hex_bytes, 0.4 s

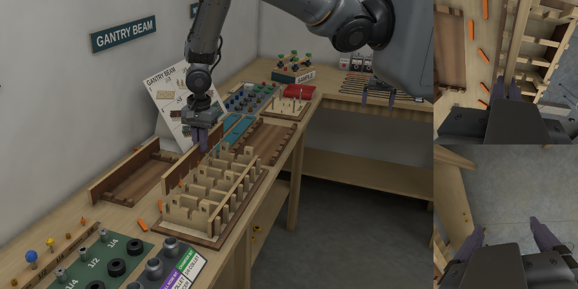R 665 621 1544, 0 100 0, 96 0 -27, 94. L -55 544 1046, -1 100 -1, 91 0 -40, 11. Base. Camera 1551, 0 46 89, 100 1 0

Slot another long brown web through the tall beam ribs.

800800800800800800000805ABB938800800800FFF800800800
